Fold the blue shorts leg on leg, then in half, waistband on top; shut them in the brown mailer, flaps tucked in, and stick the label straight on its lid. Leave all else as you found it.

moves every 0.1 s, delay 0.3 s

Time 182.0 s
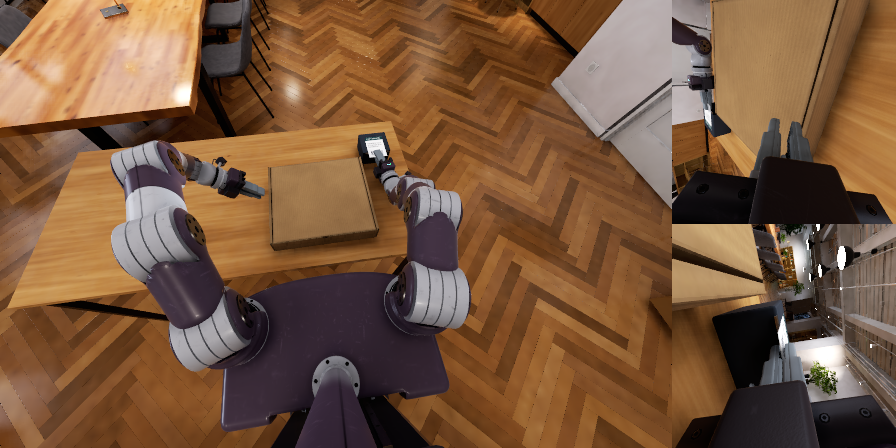C563 R544693431474503596500400503005e553633336 L435676369570571509430570491012e416586319

R496498495 B501499498
R492498495501499500500 B502499495
R488498495501498500500 B502498493
R485498495501497500500 B503498491
R482498495501497500500 B504497488
R478498494501497500500 B505496486
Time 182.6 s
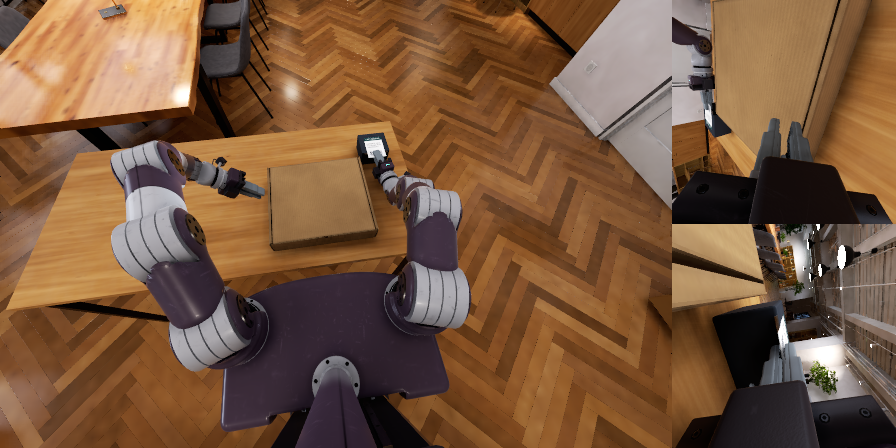C563 R542693431473503596500400503005e552633336 L435676369570571509430570491012e416586320

R476498494501496500500 B505495484
R473498493501496500500 B506495483
R471498493501495500500 B507495481
R469498492501495500500 B507495479
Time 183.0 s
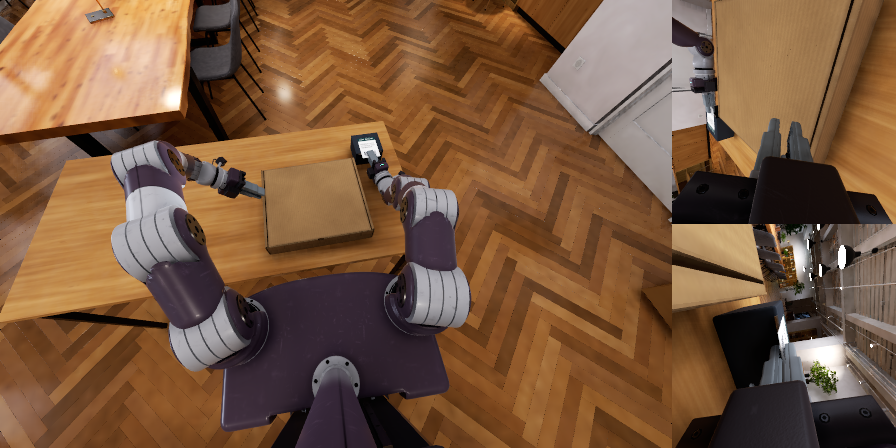C563 R534693430470503595500400503005e548632337 L435676370570571509430570491012e417586321

R467498492501495500500 B507494478
R466498491501495500500 B508494477
R466498490501495500500 B508493477
R465498490501494500500 B508493476
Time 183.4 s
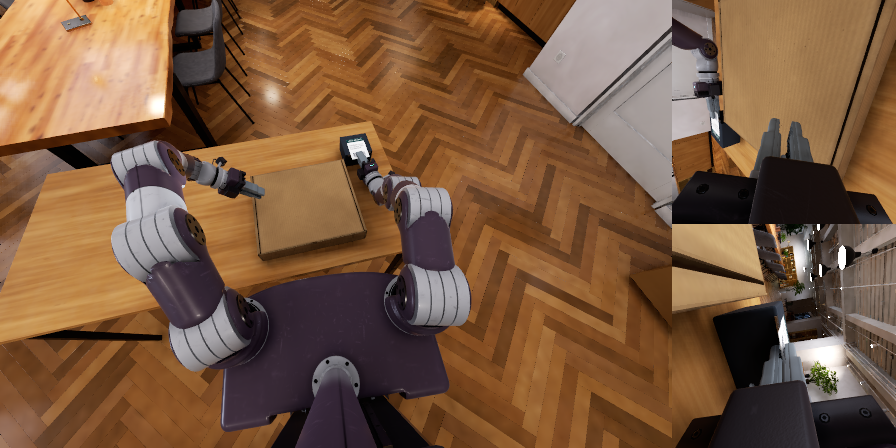C563 R522693429464503593500400503005e542632337 L435676369570571509430570491012e417586321

R465498489501494500500 B508493476
R466498488501495500500 B508494476
R466498488501495500500 B508494476
R467498487501495500500 B508494477
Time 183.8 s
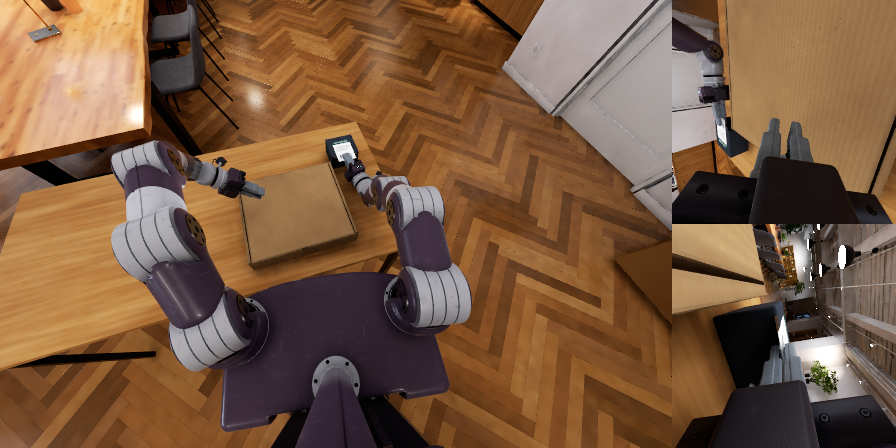C563 R507693426457503590499400503005e535632337 L435676370570571509430570491012e417586321

R469498487501495501500 B508494478
R470498487501495501500 B508494479
R473498488501495500500 B507494480
R475498488501496500500 B506495481
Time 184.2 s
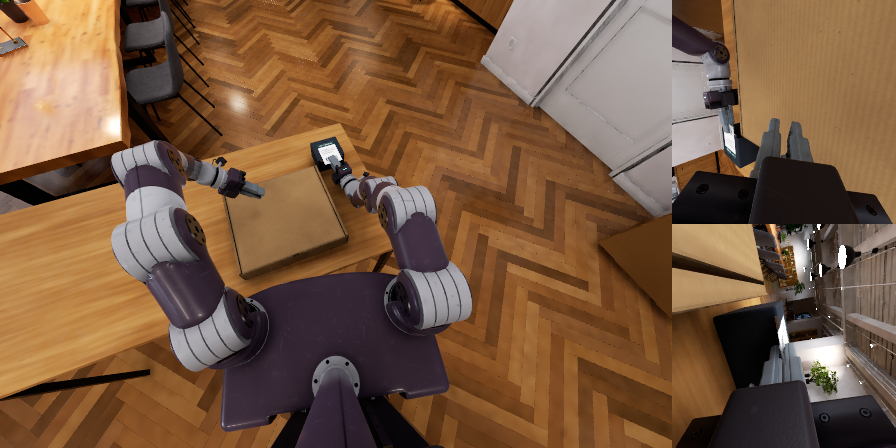C563 R492693423452503587499400503005e528632336 L435676370570571509430570491012e417586321

R478498489501496501500 B505495483
R481498490501497501500 B505496485
R485498490501497500500 B505497487
R488498491 B504497489
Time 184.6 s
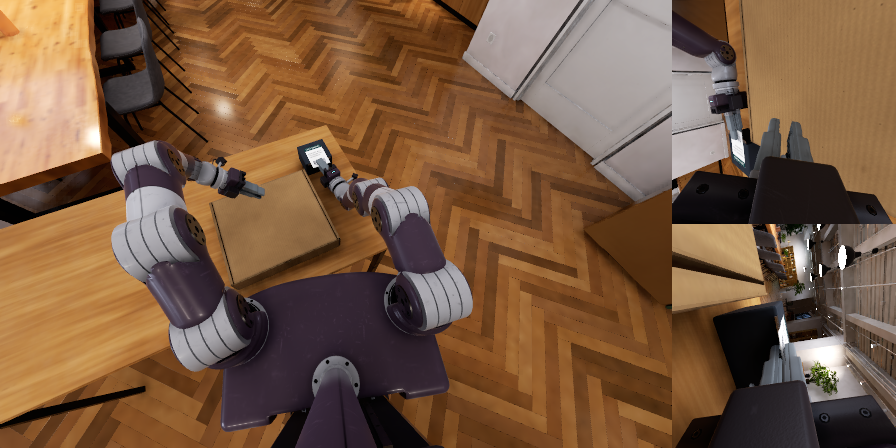C563 R480693419446503584499400503005e522632334 L435676370570571509430570491012e417586320

R491498493501498501500 B503497492
R494498495 B502498494
R498498496
hold
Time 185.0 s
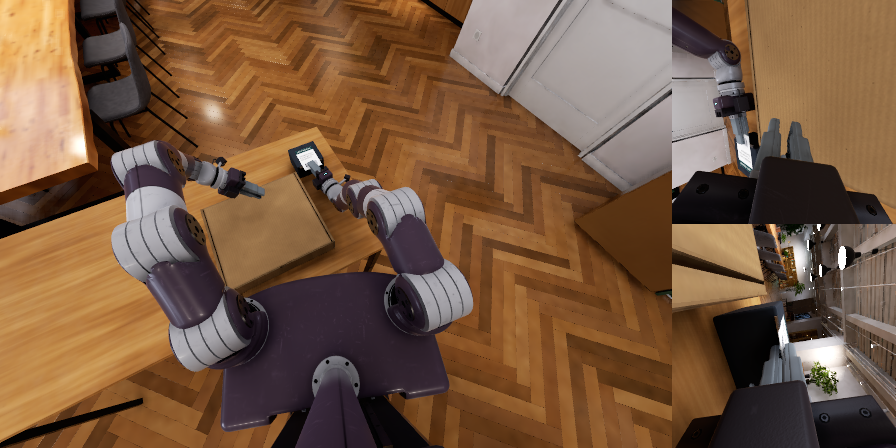C563 R474693416443503582499400503005e519632333 L435676370570571509430570491012e416586320

hold
R501498498500500500500 L502499502501499500503
L504499506502499501497
L505499513504498502496
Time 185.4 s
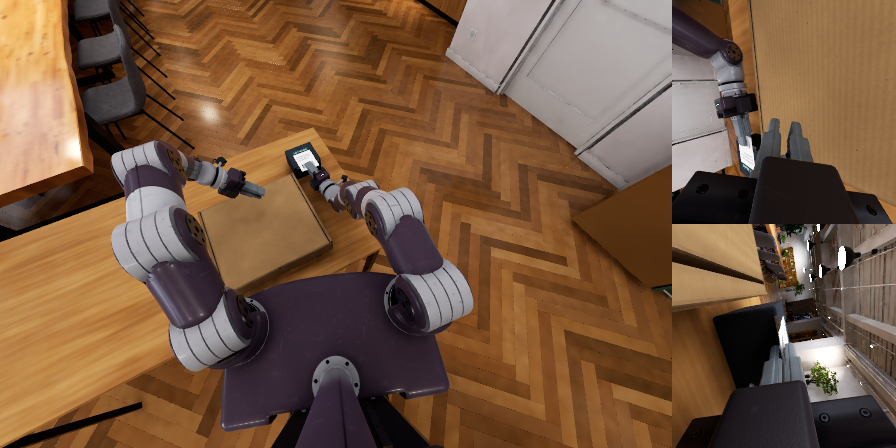C563 R472693416442503582499400503005e518632333 L435676370570571509430570491012e416586320

L507499519506496503500
L509500525507495503500
L510500528508494503497
L511500532510493503500
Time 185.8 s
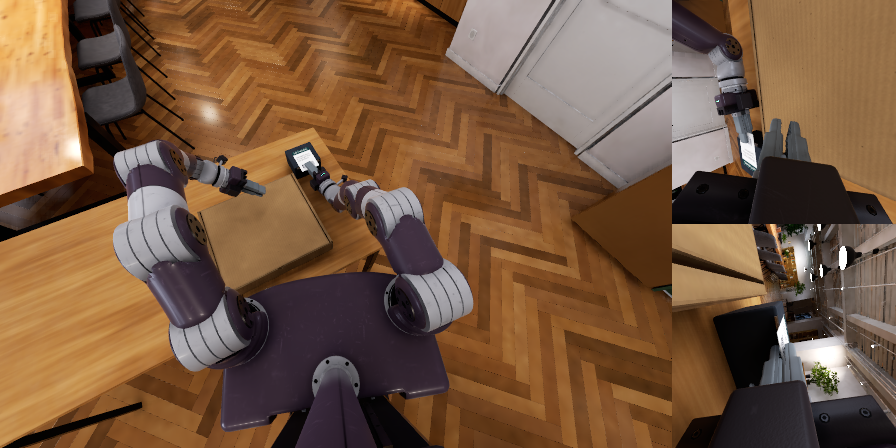C563 R472693416442503582499400503005e518632333 L436676374568572513429570492011e418586321

L511499535510493504500
L512499537511493504500
L512499538511492504500
L513501537511492505500
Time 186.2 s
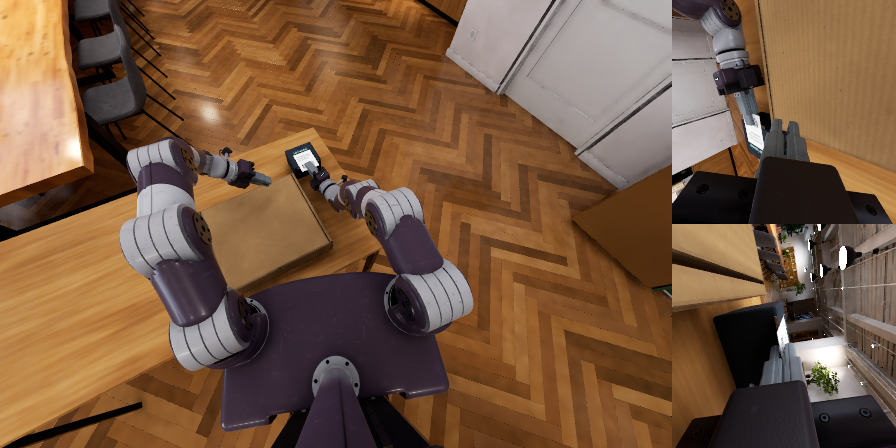C563 R472693416442503582499400503005e518632333 L441677387564572528426567494007e423588323

L513500536511492505497
L513500532510493504500
L512500529509494503500
L511499524508495503500
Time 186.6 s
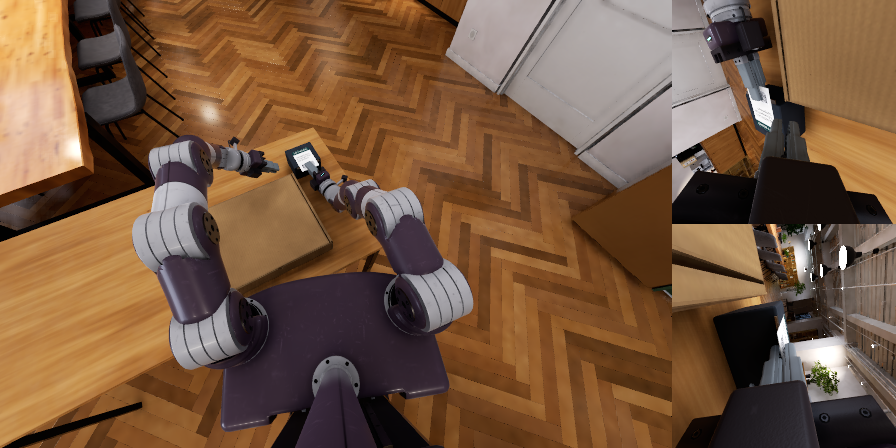C563 R472693416442503582499400503005e518632333 L446677403556570545423564496004e429592326

L511500520506496502500
L510503515505496502500
L510505512504497502500
L509508510504497501500
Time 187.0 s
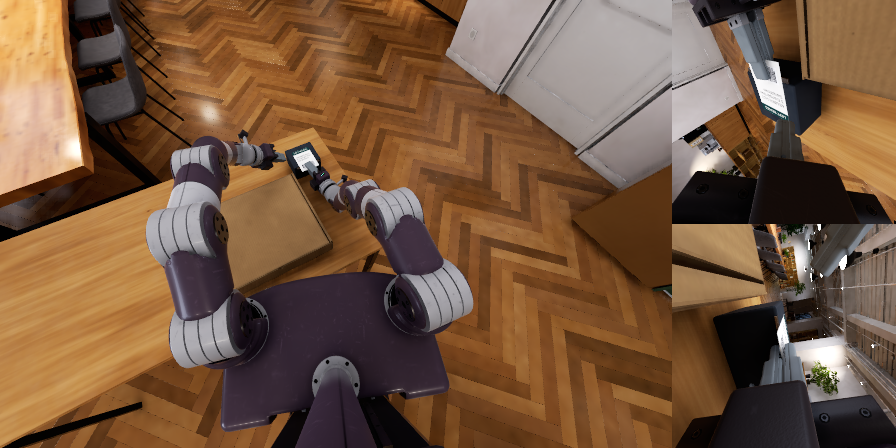C563 R472693416442503582499400503005e518632333 L451678415549567556421561497000e434597329

L509509509504498501500
L507508506
L505505504502499501500
hold
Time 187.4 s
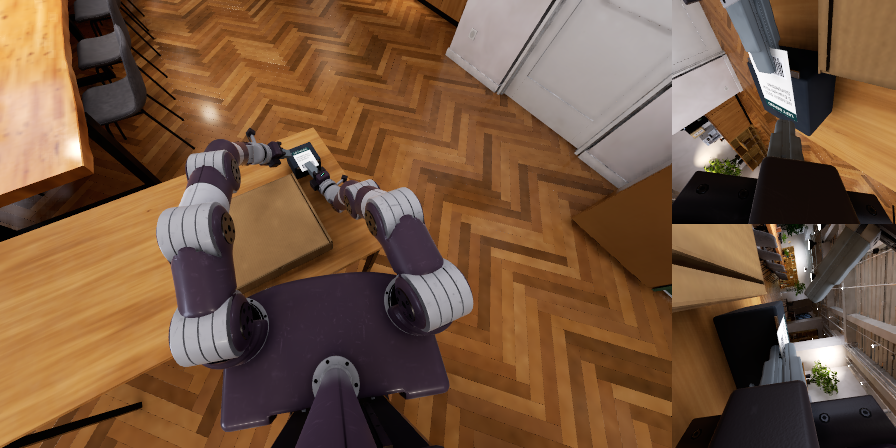C563 R472693416442503582499400503005e518632333 L455681421545564562420560497000e437603330

hold
L500499498
hold
L501499498
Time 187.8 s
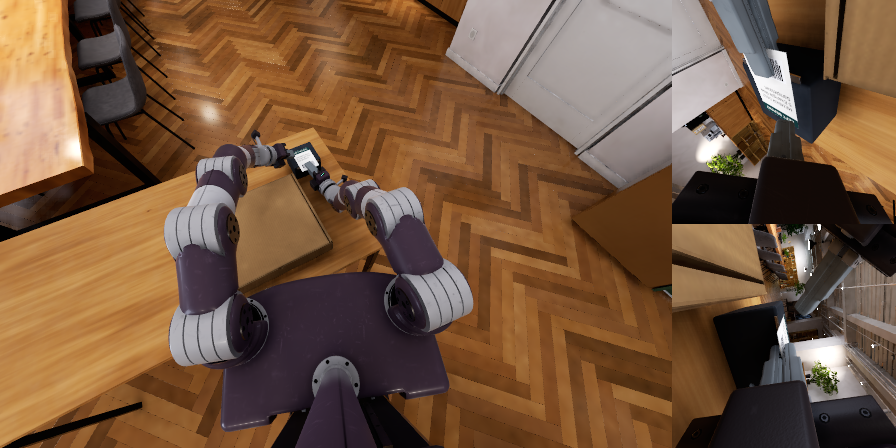C563 R472693416442503582499400503005e518632333 L457683423544563564419559497000e438605330

L502499498
L502500498
L502502497
L503504497
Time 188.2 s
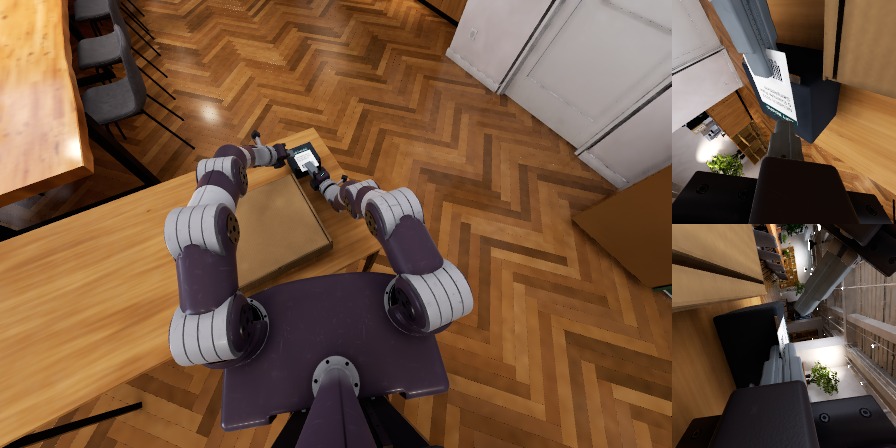C563 R472693416442503582499400503005e518632333 L457684423544563564419559497000e438605330

L504505497
L504505497
L503504497500500500500
L502504497
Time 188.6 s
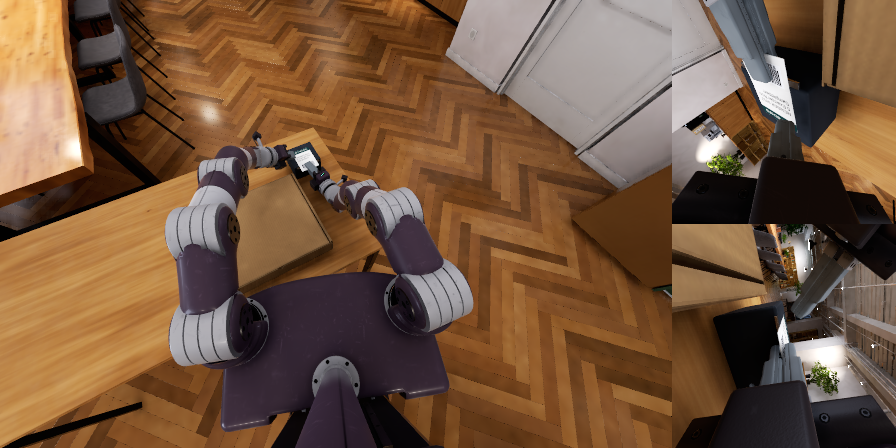C563 R472693416442503582499400503005e518632333 L458686423544563564419559497000e439607330

L501504498
L501505498
L501506498
L501508498
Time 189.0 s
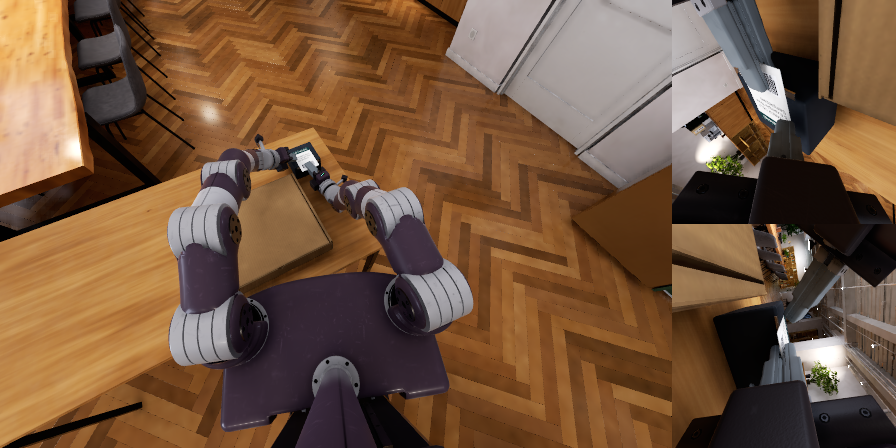C563 R472693416442503582499400503005e518632333 L459688422544563564419559497000e439609330

L501510498
L501512498
L501513498
L501514498
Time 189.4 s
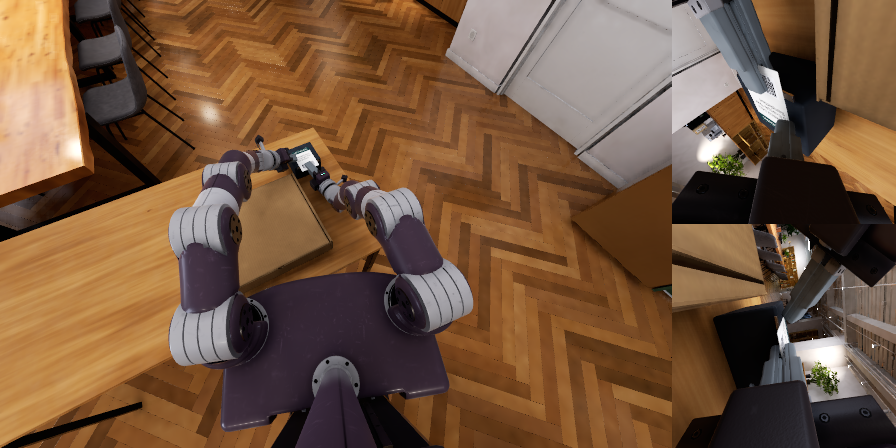C563 R471693417442503582499400503005e518632334 L458688423544562564419559498000e439610331

R500500500500500500500 L500500500500500500505
hold
hold
hold
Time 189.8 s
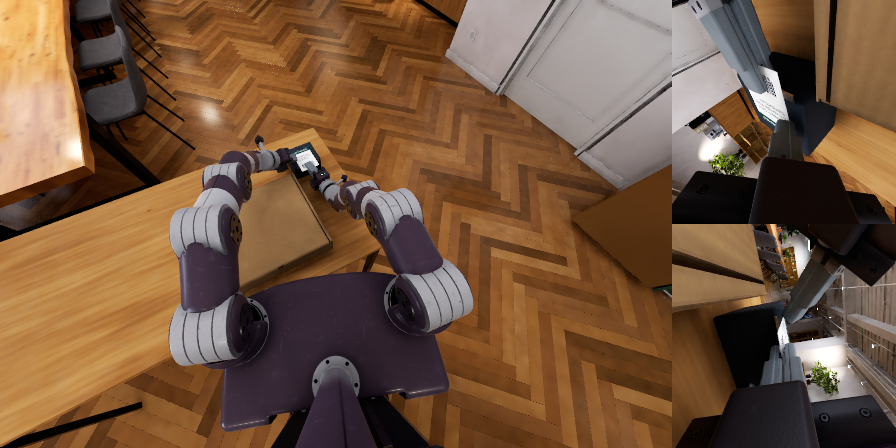C563 R471693417442503582499400503005e518632334 L458688424545562565420560498000e439610332

hold
R500500500500500500490
L501502499
hold
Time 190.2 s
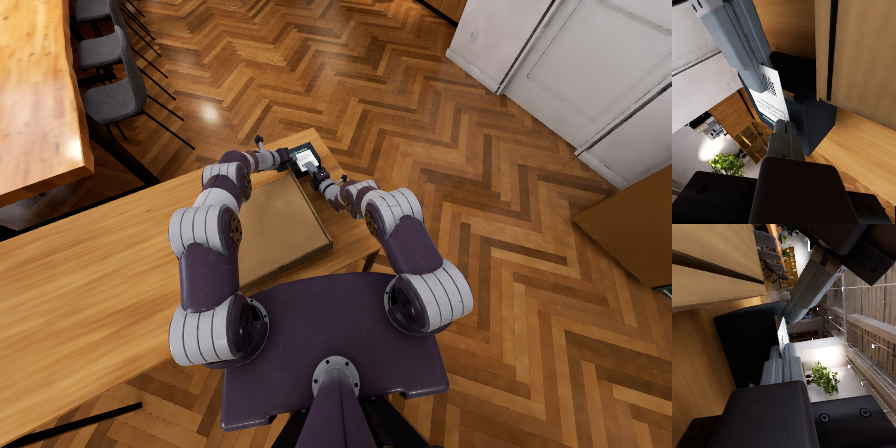C563 R471693417442503582499400503005e518632334 L458688423545562564420560498000e439610331

L500504499
L500506499
L501507500
L501508500
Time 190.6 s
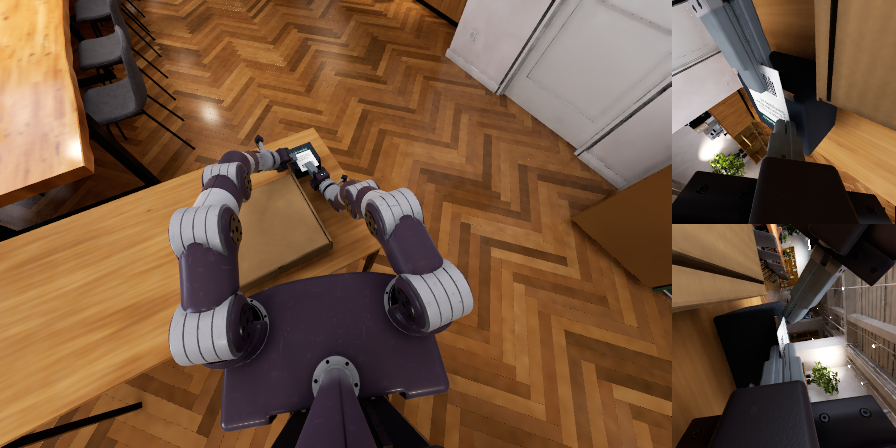C563 R471693417442504582499400503005e518632334 L458688423545562565420560499000e439610331

hold
hold
R501499499
hold
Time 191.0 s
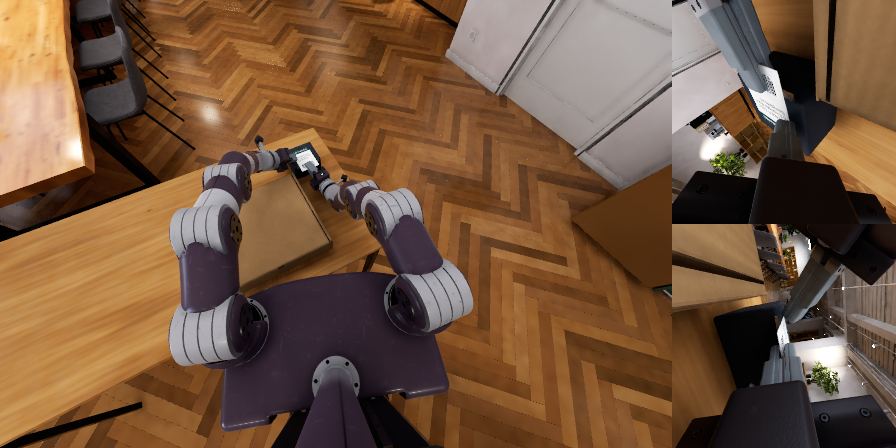C563 R471693417442504582498400504005e518632335 L458688424545561565420560499000e439611332

R501498498500500500500
R502497497
R502497496
R503496495
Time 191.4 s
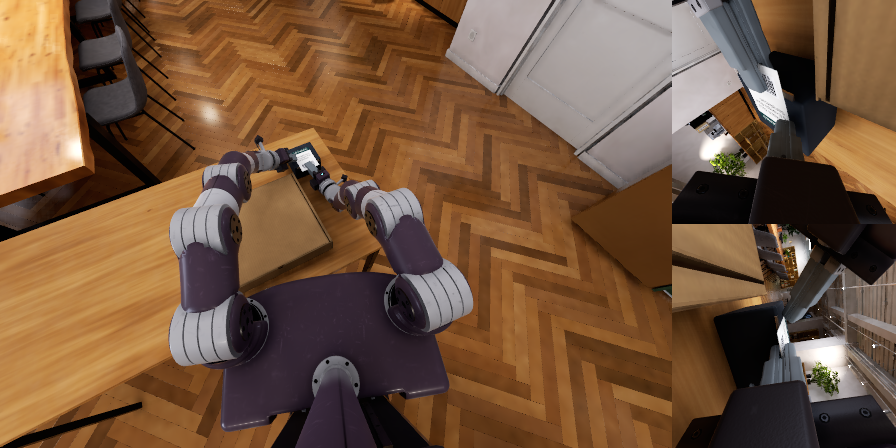C563 R471693417442504582498400504005e518632335 L458688424545561565420560499000e439611332

R503495495500500500500
R503495494
R504494493 L501508500
R504493493
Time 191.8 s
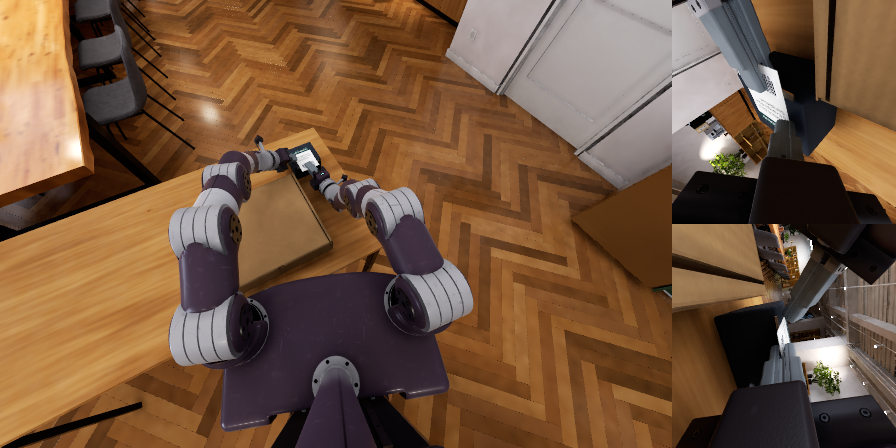C563 R472693416442505582498400505005e518631334 L459688423546562564420560499000e439610331

R503493497
hold
R501501500
hold
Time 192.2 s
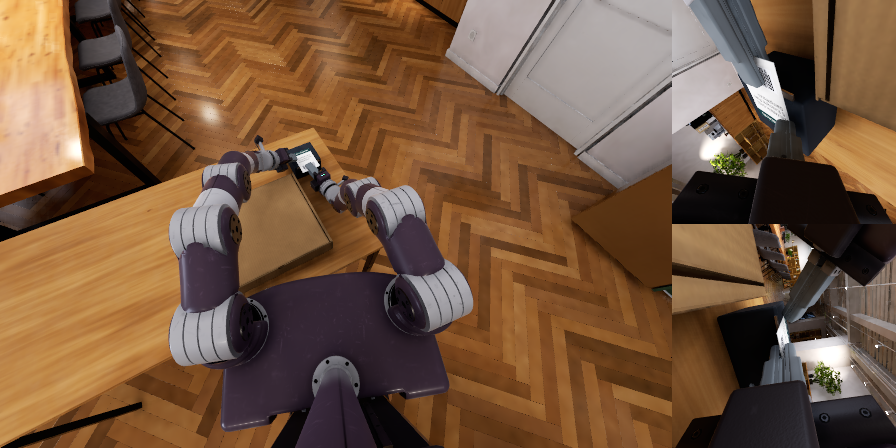C563 R472691415442505582498400504005e518628335 L458688424545561565420560499000e439611332

hold
hold
hold
hold
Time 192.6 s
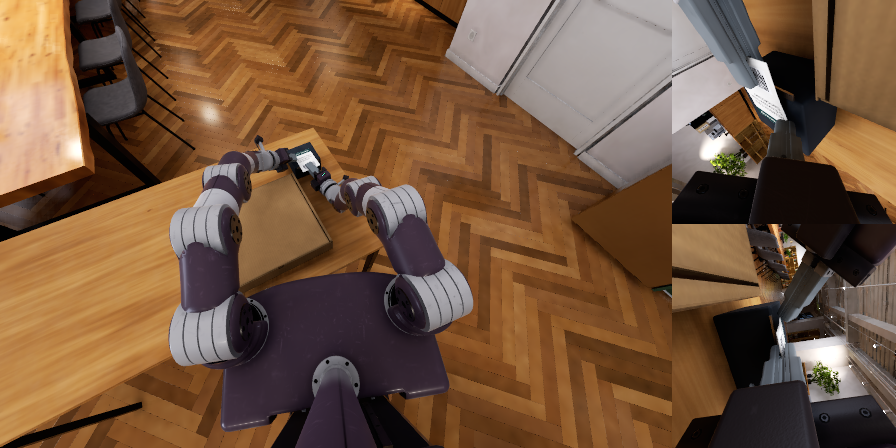C563 R473691415442505582498400504004e518628335 L458688424545561565420560499000e439611332

R501501502
hold
hold
hold
L501505499
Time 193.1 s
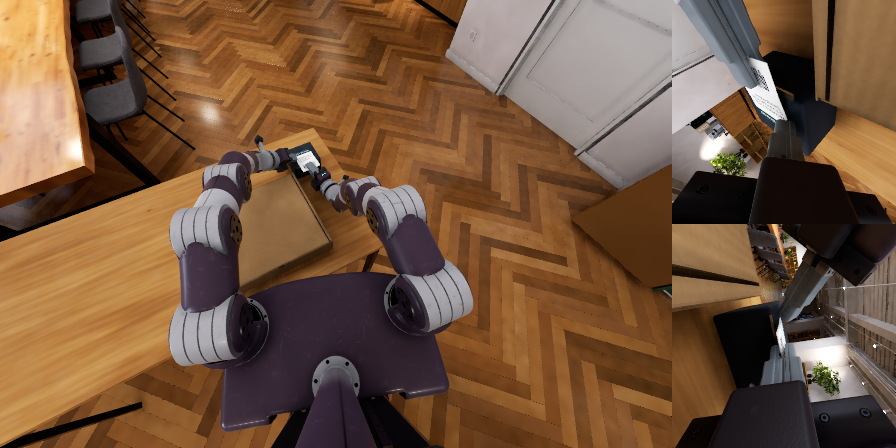C563 R473691415442505582498400505004e518628335 L458688424545561565420560499000e439611332

L500502499
R501498501 L499496498
R500497499 L498490497
R500497497 L497484496
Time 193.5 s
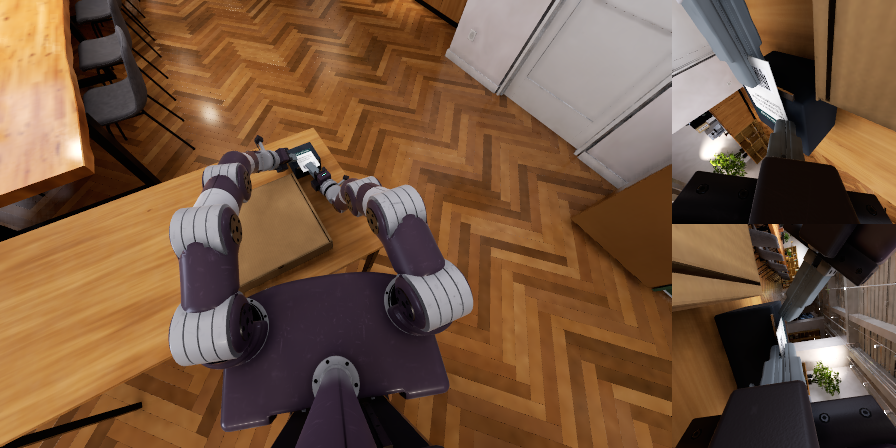C563 R473691415442505582498400505004e518628334 L458688423545562564420560499000e439610331

R501496496500500500500 L497485493
R502495497 L496487491499501500500
R502494497 L495491488498502499500
R502493496 L493491484496503498500
